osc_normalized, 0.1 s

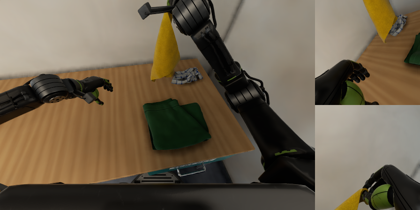R 626 -47 1246, 76 4 -65, 64 3 76, 0, tips 17 44 122, 20 58 125, 2 49 127, -13 47 122, -27 49 109. L 448 239 969, 16 -5 -99, -92 34 -17, 60, tips 15 -10 125, 21 -84 126, 4 -85 125, -12 -85 122, -27 -87 109. Base. Head 0 54. Camera 96 2 1389, 58 0 -81, 0 -100 0

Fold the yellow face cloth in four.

[0.000, 0.000, 0.000, 0.000, 0.000, 0.000, 1.00, 0.000, 0.000, 0.000, 0.000, 0.000, 0.000, 0.000, 0.000, 0.000, 0.000, 0.000, 0.000, 0.000, 0.000, 0.000, 0.000, 0.000, 0.000, 0.000, 0.000, 0.000, -0.24, 0.000, 0.000, 0.000, 0.000, 0.000, 0.000, 0.000, 0.000, 0.000, 0.000, 0.000, 0.000, 0.000, 0.000, 0.000, 0.000, 0.000, 0.000, 0.000, 0.000]
